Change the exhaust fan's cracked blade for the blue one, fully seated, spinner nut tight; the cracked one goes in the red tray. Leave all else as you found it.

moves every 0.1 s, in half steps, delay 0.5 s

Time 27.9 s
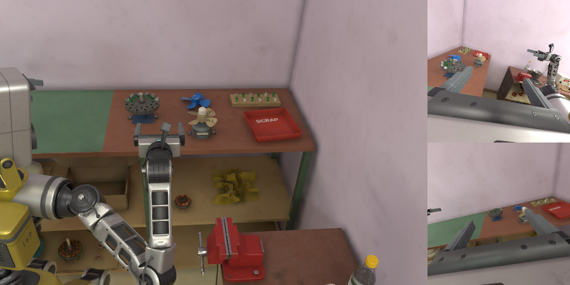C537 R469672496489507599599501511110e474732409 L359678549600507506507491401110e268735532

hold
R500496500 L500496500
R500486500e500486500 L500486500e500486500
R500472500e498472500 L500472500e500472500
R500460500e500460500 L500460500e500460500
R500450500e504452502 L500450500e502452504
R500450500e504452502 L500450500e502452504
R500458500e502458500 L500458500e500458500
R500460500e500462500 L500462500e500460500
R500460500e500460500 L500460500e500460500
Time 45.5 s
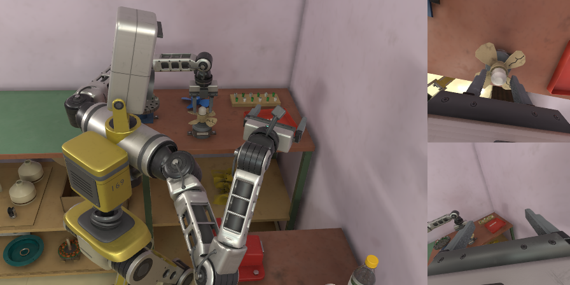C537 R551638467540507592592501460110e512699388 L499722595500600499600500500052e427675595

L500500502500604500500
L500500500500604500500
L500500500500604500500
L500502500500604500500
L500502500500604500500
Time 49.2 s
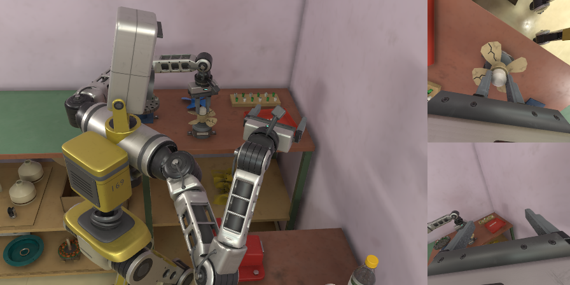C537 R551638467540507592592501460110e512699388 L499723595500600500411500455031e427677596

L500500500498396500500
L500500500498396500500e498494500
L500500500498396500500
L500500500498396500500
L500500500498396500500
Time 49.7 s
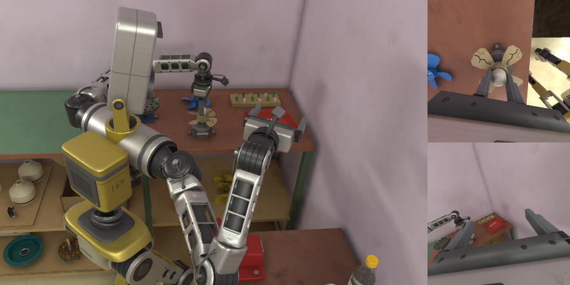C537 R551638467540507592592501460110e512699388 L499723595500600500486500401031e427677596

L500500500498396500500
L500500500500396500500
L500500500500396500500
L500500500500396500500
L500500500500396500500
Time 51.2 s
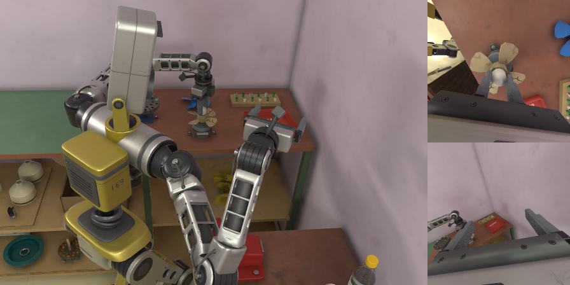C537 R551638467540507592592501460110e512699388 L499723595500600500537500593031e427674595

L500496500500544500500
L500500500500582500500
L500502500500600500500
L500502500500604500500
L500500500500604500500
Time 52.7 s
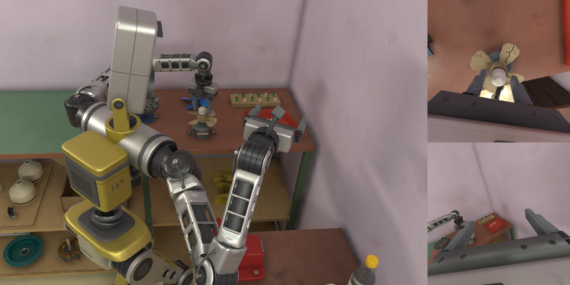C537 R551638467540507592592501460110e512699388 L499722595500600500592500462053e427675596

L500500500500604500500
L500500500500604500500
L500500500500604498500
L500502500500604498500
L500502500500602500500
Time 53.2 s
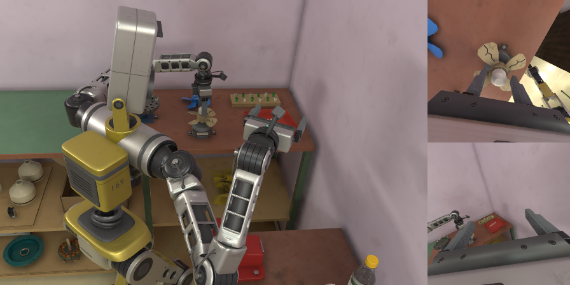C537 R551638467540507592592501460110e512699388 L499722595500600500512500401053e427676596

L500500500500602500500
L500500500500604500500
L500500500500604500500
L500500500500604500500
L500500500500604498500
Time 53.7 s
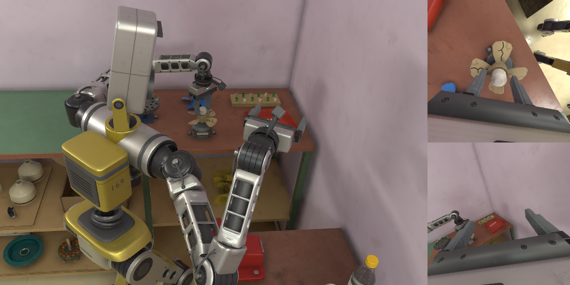C537 R551638467540507592592501460110e512699388 L499723595500600500424500435053e427677596

L500500500500604498500
L500500500500604500500
L500502500502596500460
L500502500500560500460
L500500500500522500460
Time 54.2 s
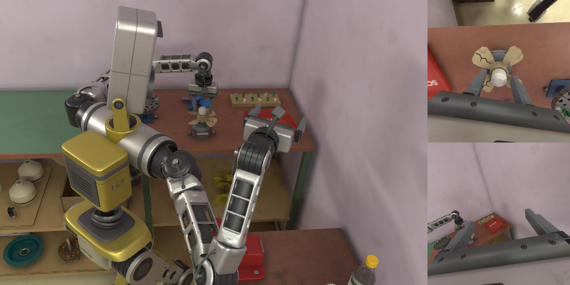C537 R551638467540507592592501460110e512699388 L499723595500600499403500526053e428677596

L500500500500504500490
L500500500500500500490
L500500500500498500490
hold
L500500500500500500500
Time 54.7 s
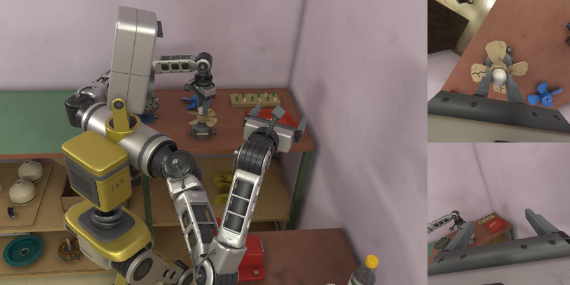C537 R551638467540507592592501460110e512699388 L499723595500600500447500585031e427678596

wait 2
L500500500500458500500
L500500500500414500500
L500500500500396500500
L500500500500396500500
L500500500500396500500
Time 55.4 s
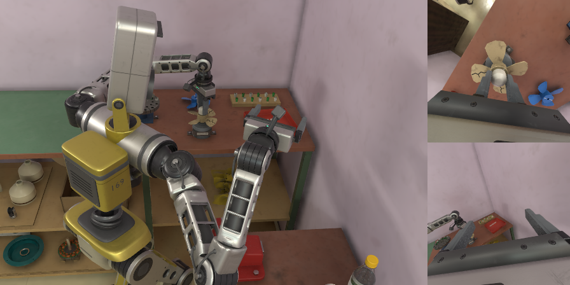C537 R551638467540507592592501460110e512699388 L499723595500600500447500585031e427678596

L500500500500396500500e498492500
L500500500500396502500
L500500500500396502500
L500500500500396500500
L500500500500396500500
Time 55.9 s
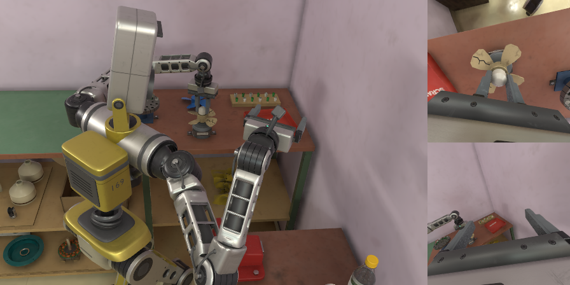C537 R551638467540507592592501460110e512699388 L499723595500600500402500521031e427678596

L502500500498396500500
L502500500498396500500
L502500500498396500500
L502500500498398500500
L502500500498398500500
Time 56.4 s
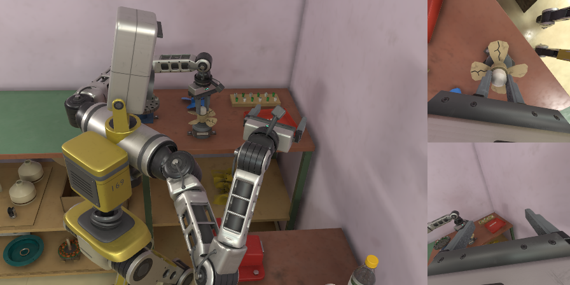C537 R551638467540507592592501460110e512699388 L499723595500600500427500431031e427677596

L502500500498396500500
L502500500498396500500
L502500500498396500500
L502500500498396500500
L502500500498396500500
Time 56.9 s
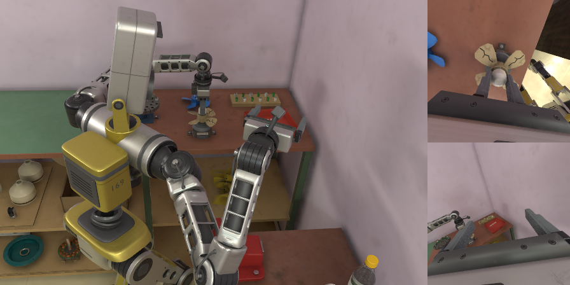C537 R551638467540507592592501460110e512699388 L499723595500600500515500401031e427676596

L502500500500396500500e500490498
L502500500500396500500
L500500500500396500500
L500500500500396500500
L500498500500396500500
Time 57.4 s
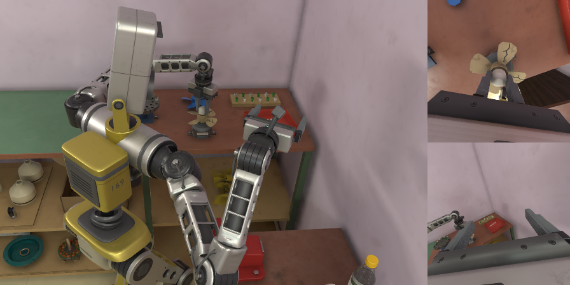C537 R551638467540507592592501460110e512699388 L499723595500600500590500457031e427676596

L500496500500396500500
L500496500500396500500
L500494500500402500500
L500494500500440500500
L500494500500478500500
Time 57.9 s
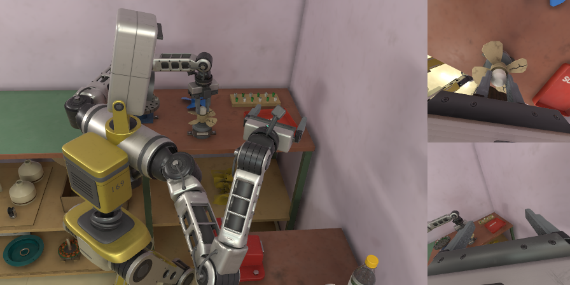C537 R551638467540507592592501460110e513699388 L499723595500600500586500550031e427675595

hold
hold
L500494500500500500521
L500494500500508500500
L500496500500544500500
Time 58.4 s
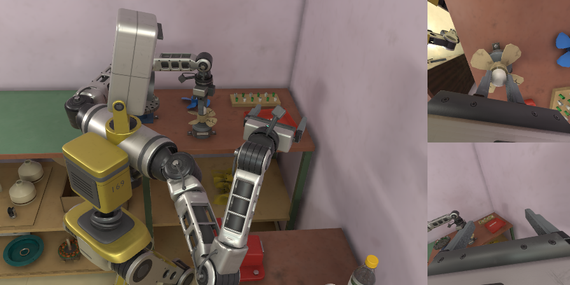C537 R551638467540507592592501460110e513699388 L499723595500600500529500596031e427674595

L500502500500582500500
L500504500500600500500
L498502498500604500500
L498502500500604500500
L500502500500604500500
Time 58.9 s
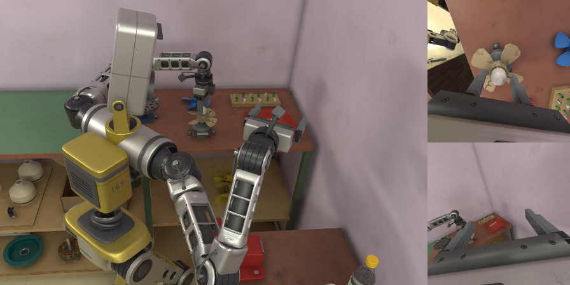C537 R551638467540507592592501460110e513699388 L499722595500600500534500594052e427673595

L500500500500604500500
L500500500500604500500
L500500500500602500500
L500502500500602498500
L500502500500604498500
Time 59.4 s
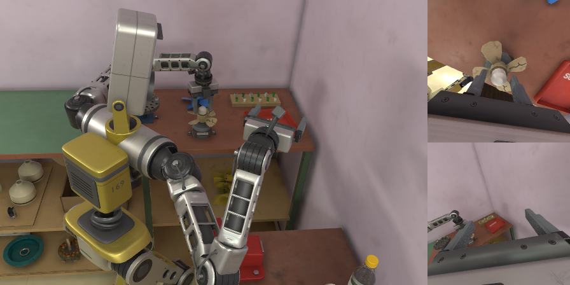C537 R551638467540507592592501460110e513699388 L499722595500600499596500529052e427675595

L500500500500604500500
L500500500502604500500
L500500500500604498500
L500500500500604500500
L500500500500604500500
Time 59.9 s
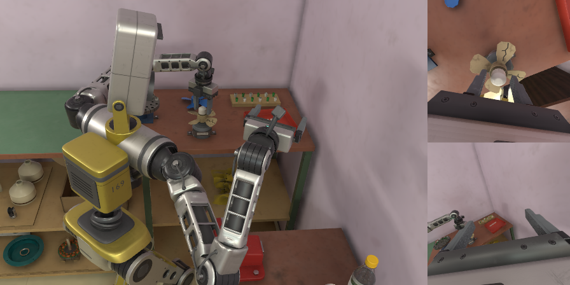C537 R551638467540507592592501460110e513699388 L499722595500600499578499437052e427676595

L500500500500604500500e500494500
L500500502500602500500
L500500500500602498500
L500502498500604498500
L500500500500604500500
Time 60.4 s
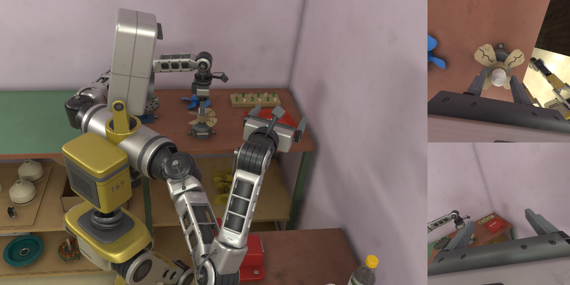C537 R551638467540507592592501460110e513699388 L499722595500600500492500400052e427677595

L500500500500604500500
L500502500500604500500
L500502500500604500500
L500500500500604500500
L500500500500604500500
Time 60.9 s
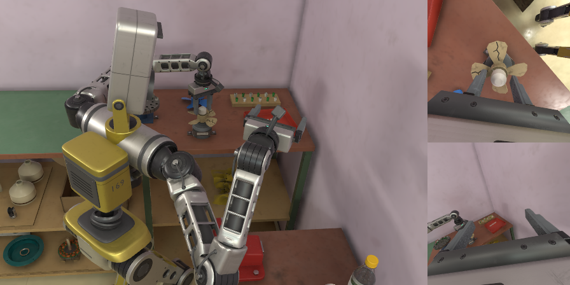C537 R551638467540507592592501460110e512699388 L499722595500600500413500450052e427677596

L500500500500604500500
L500500500500596498460
L500500500500560498460
L500500500500522500460
hold
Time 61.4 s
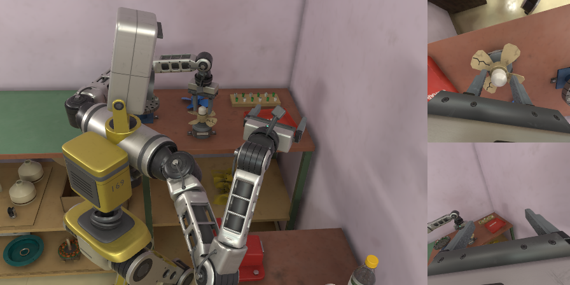C537 R551638467540507592592501460110e512699388 L499723595500600499410500544052e427677596

hold
hold
hold
L500500500500456500500
L500500500500414500500
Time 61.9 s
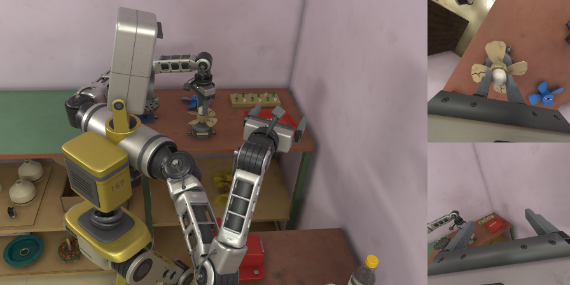C537 R551638467540507592592501460110e512699388 L499723595500600499448501585031e427678596

L500500500500398500500
L500500500500396500500
L500500500500396502500
L500500500500396502500
L500500500500396500500
L500500500500396502500
L500500500500396502500
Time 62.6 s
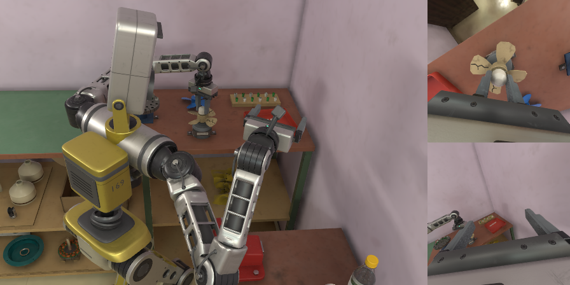C537 R551638467540507592592501460110e512699388 L499723595500600500413501549031e427678596

L500500500500396500500e498490500
L500500500498396500500
L500500500498396500500
L500500500498396500500
L500500500498396502500
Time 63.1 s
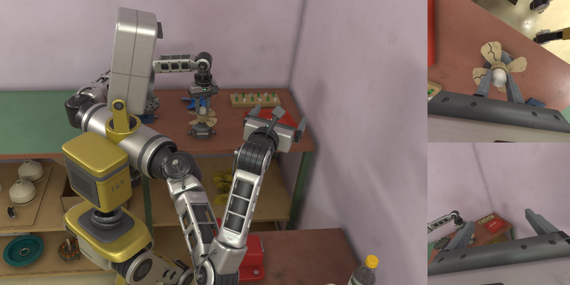C537 R551638467540507592592501460110e512699388 L499723595500600500410500456031e427677596

L500500500498396500500
L500500500498396500500
L500500500498396500500
L500500500498396500500
L500500500498396500500
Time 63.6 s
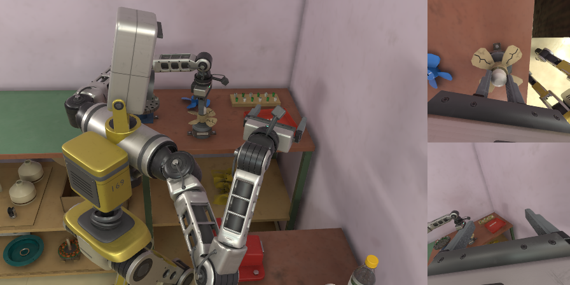C537 R551638467540507592592501460110e512699388 L499722595500600500486500401031e427676596

L500500500498396500500
L500500500498396500500
L500500500500396500500
L500500500500396500500
L500500500500396500500
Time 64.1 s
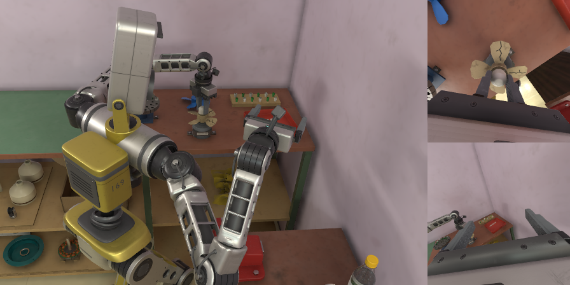C537 R551638467540507592592501460110e512699388 L499722595500600500574500433031e427676596

L500498500500396500500
L500496500500396500500
L500496500500396500500
L500494500500404500500
L500494500500440500500
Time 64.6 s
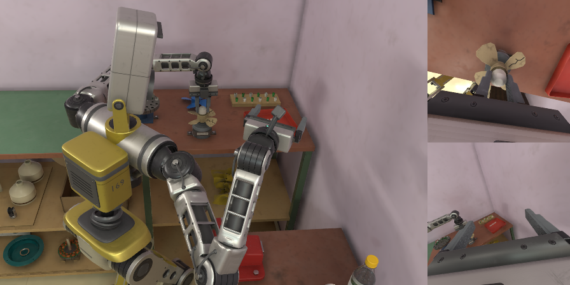C537 R551638467540507592592501460110e512699388 L499722595500600500597500523031e427675595

L500494500500478500500
hold
hold
L500494500500500500521
L500494500500508500500
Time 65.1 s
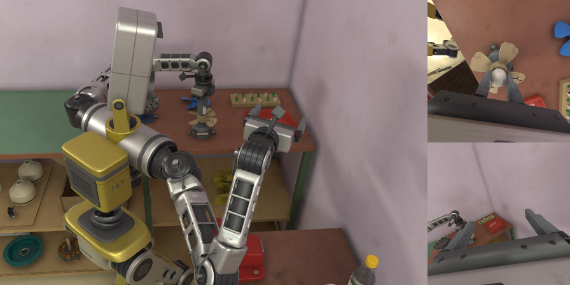C537 R551638467540507592592501460110e512699388 L499722595500600500537500593031e427675595

L500496500500544500500
L500502498500582500500
L500502500500600500500
L500502500500604500500
L500502500500604500500
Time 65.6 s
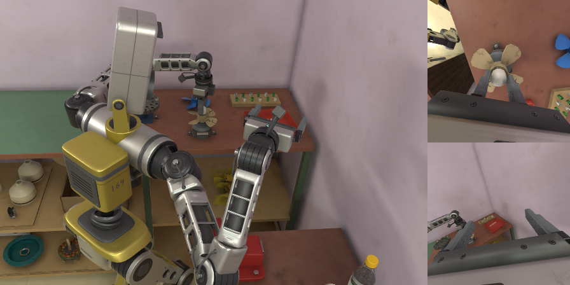C537 R551638467540507592592501460110e512699388 L499722595500600500529500596050e427674595

L500502500500604500500
L500500500500604500500
L500500500500604500500
L500500500500602500500
L500502500500602500500
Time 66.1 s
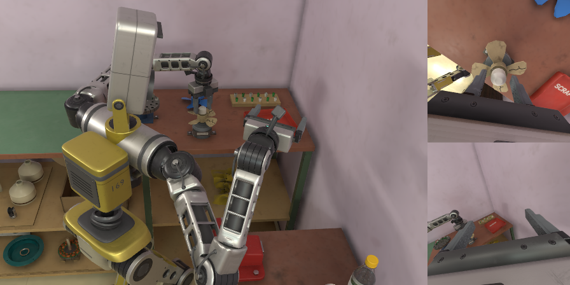C537 R551638467540507592592501460110e512699388 L499722595500600500589500546052e427675595

L500500500500604498500
L500500500500604498500e500494500
L500500500500604500500
L500500500500604500500
L500500500500604498500
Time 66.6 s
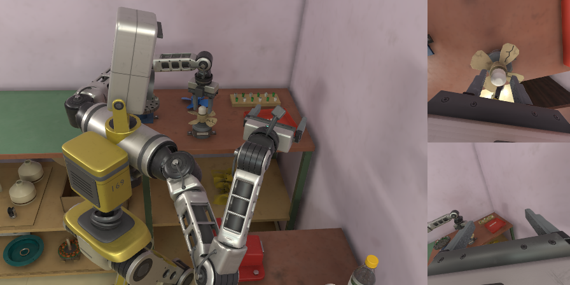C537 R551638467540507592592501460110e512699388 L499722595500600499588500453052e427676595

L500502500500604498500
L500500500500604500500
L500500500500604500500
L500500500500602500500
L500502500500602500500
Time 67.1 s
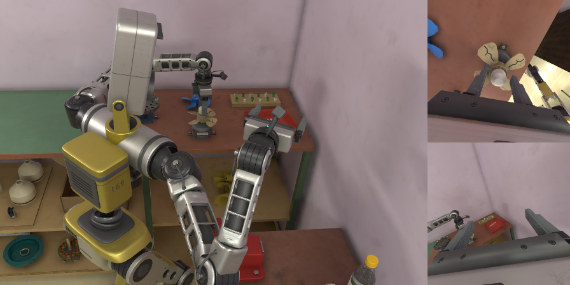C537 R551638467540507592592501460110e513699388 L499722595500600499511499401052e427676595

L500502500500604498500
L500500500500604498500
L500500500502604500500
L500500500502604500500
L500500500500604500500
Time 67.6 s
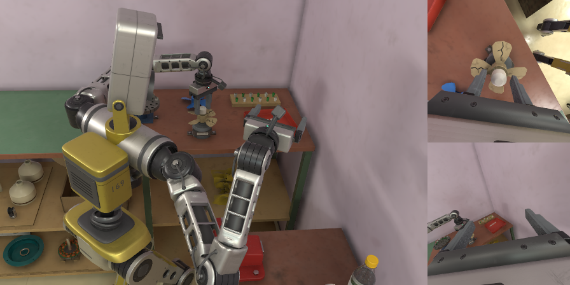C537 R551638467540507592592501460110e513699388 L499722595500600499424499435052e427677595

L500500500500604500500
L500502500500604500500
L500502500500596500460
L500500500500560500460
L500498500500522500460
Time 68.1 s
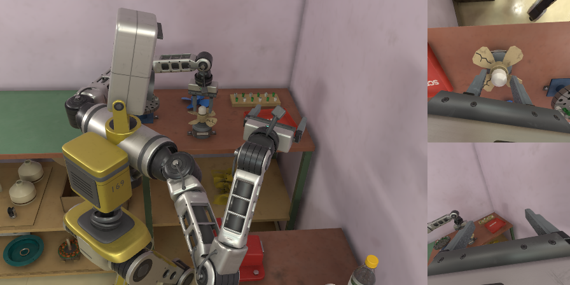C537 R551638467540507592592501460110e513699388 L499722595500600500403500526052e427677595

hold
hold
hold
hold
hold
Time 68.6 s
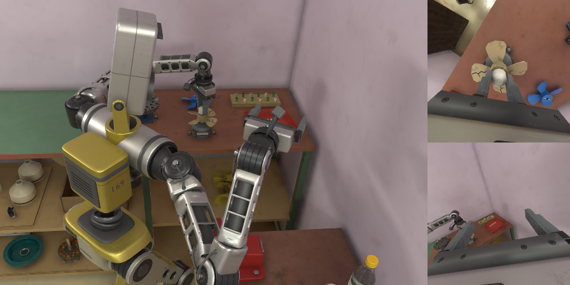C537 R551638467540507592592501460110e513699388 L499722595500600500447500585031e427678596

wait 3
L500496498500456500500
L500496498500414500500
L500496498500398500500
L500496498500396500500
L502496498500396500500
L502496498500396500500e504490498
L502496498500396500500
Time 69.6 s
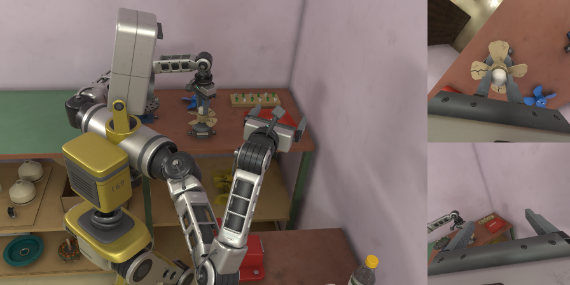C537 R551638467540507592592501460110e513699388 L499722595500600500430500572031e427678596

L502496498498396500500
L502496498498396500500
L502496498500396500500
L502496498500398500500
L502496498498398500500
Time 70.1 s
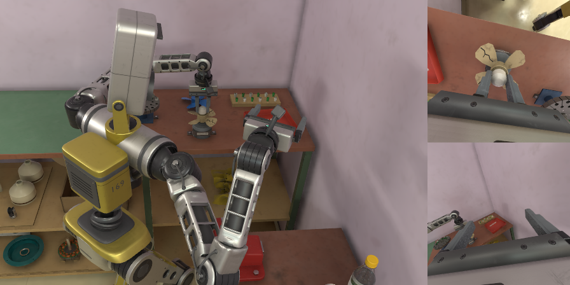C537 R551638467540507592592501460110e513699388 L499722595500600500401500483031e427677596

L502496498498396500500
L502496498498396500500
L502496498498396500500
L502496498498396500500
L502496500498396500500
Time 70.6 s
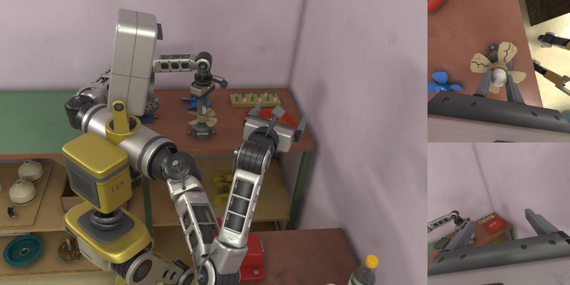C537 R551638467540507592592501460110e513699388 L499722595500600500458500409031e427676595

L502496500498396500500
L502496500498396500500
L502496500500396500500
L502496500500396500500
L502496500500396498500
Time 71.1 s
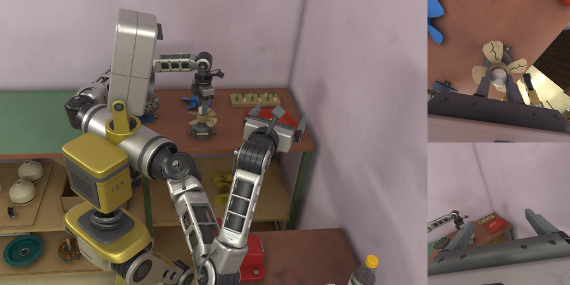C537 R551638467540507592592501460110e513699388 L499722595500600500551500414031e427676595

L502496500500396500500
L502496500500396500500
L502496500500396500500
L500498500500396500500
L500498500500396500500
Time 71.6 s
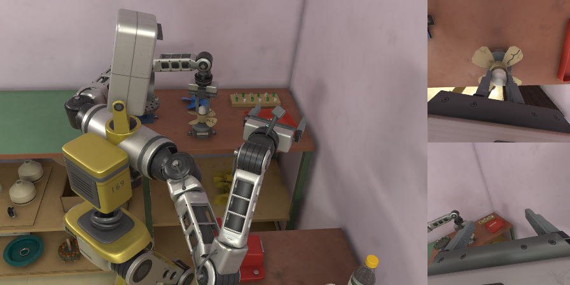C537 R551638467540507592592501460110e513699388 L499722595500600500599500484031e427675595

L500496500500402500500
L500498500500438500500
hold
hold
hold
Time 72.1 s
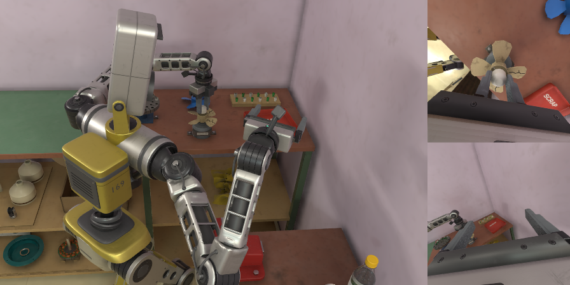C537 R551638467540507592592501460110e513699388 L499721595500600500561500579031e427674595

hold
hold
L500502500
hold
L500502500
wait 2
L498470502
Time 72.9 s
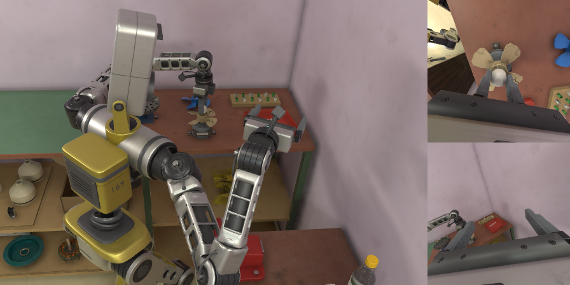C537 R551638467540507592592501460110e513699388 L499721595500600500529500596031e427674595

L494446508500506500500
L481468524500520500500
L469512541500532500500
L463538551498536500500
L463546551500538500500
L463548549500538500500
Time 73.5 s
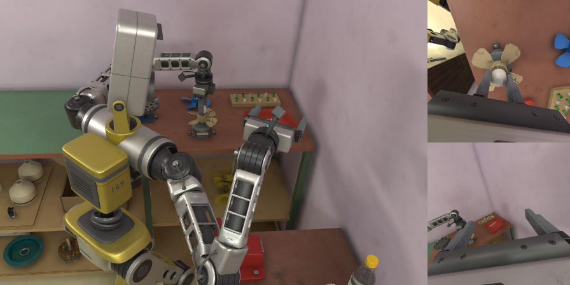C537 R551638467540507592592501460110e513699388 L499719595500600500529500596031e427673595

L461550549500538500500
L461548551502538500500
L463548551502538500500
L463548549500538500500
L465548545500538500500
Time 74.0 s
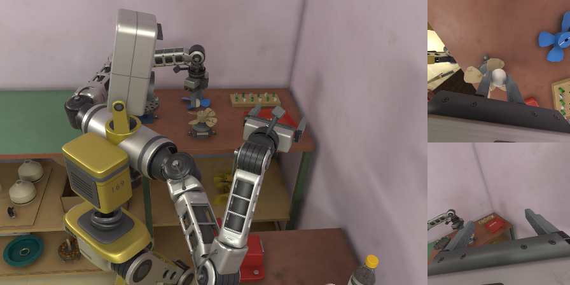C537 R551638467540507592592501460110e513699388 L491721605500600499554500584031e420675598

L475546531500540500500
L488546516500538500500
L496540506502532500500
L500532502502524500500
L500520500500514500500
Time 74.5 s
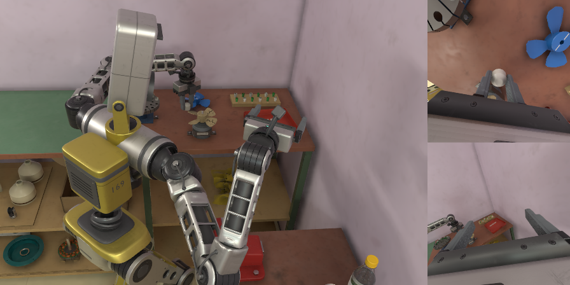C537 R551638467540507592592501460110e513699388 L481735619500600499580500560031e411682600

L500514498
L500512498
L502512500
hold
L500502500
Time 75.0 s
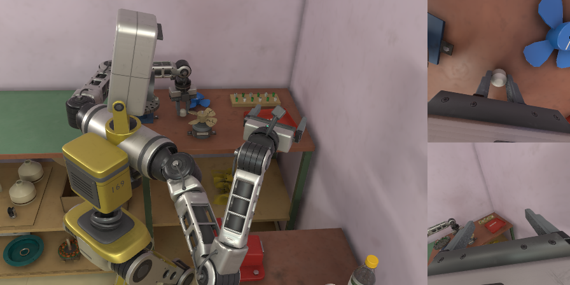C537 R551638467540507592592501460110e513699388 L477746624500600500595500532031e409687600

hold
hold
L500502500500500500527
hold
hold
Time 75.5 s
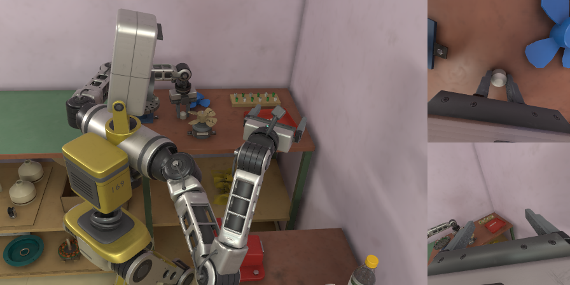C537 R551638467540507592592501460110e513699388 L477749623500600500595500530031e409688600

hold
R502502514498498500460 L500484500
R507508542496496500460 L500456500
R510516570494494502460 L502440508506504500500
R512520588492494502477 L508444518516510500500
R510524598490492502500 L511462528524516501500
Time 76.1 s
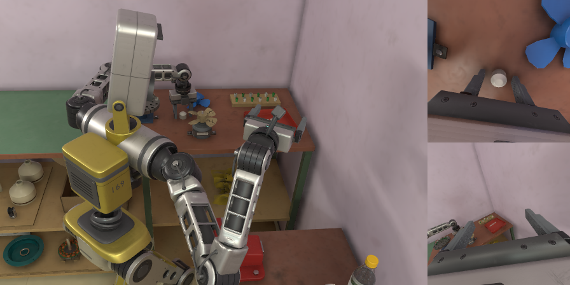C537 R551638467540507592592501460110e513699388 L477749623500600500595500530058e409688600

R506528600490490502500 L513484534530518501500
R502532600490490502500e565464536 L513498538532520501500
R498534600488492502500e573466542 L513500538532520499500
R494536600488492502500 L515500536532520499500
R488540598490490502500 L513500536532520501500
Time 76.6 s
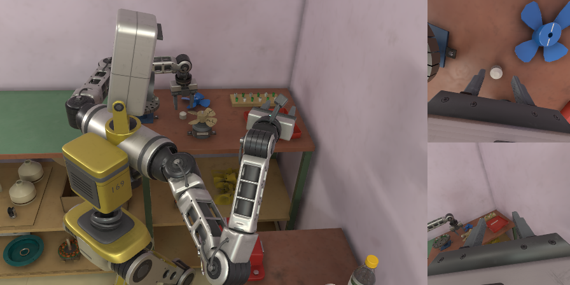C537 R553642483535513593593500464058e518693389 L478737626500600508597498525058e409683600

R482544596490490502500 L515500536530520501500
R478546593490490502500 L515498536530520501500
R474548589490492502500 L515498536532520499500
R472550587490492502500 L515498534532520499500
R466552585490492502500 L515498534532520499500
